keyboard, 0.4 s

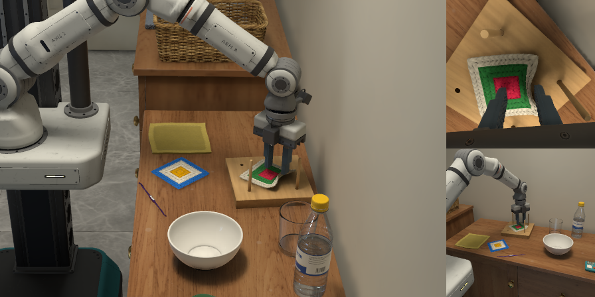R 157 911 1441, 1 100 0, 80 -1 -60, 35. Camera 1773, 2 52 86, 100 -4 0

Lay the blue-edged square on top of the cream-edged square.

> a20 r28 w3 e1
